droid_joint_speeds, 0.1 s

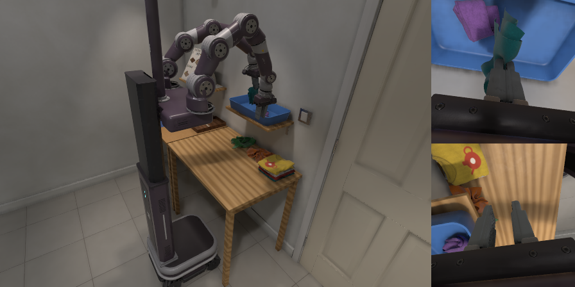R joints 5 24 22 106 13 28 -106, 424 -198 431, 1 10 -99, -100 1 -1, 27. L joints -17 38 16 68 -6 45 21, 589 46 505, 23 0 -97, -1 100 0, 3. Torso joints 987. Base. Camera -425 -1085 951, 46 73 -50, 85 -53 2

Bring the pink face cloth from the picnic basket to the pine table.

[0.00, 0.00, 0.00, 0.00, 0.00, 0.00, 0.00, 0.71, 0.08, 0.63, -0.13, -0.50, 0.16, 0.23, -0.19, 0.95, 0.000, 0.000, 0.000, 0.00]
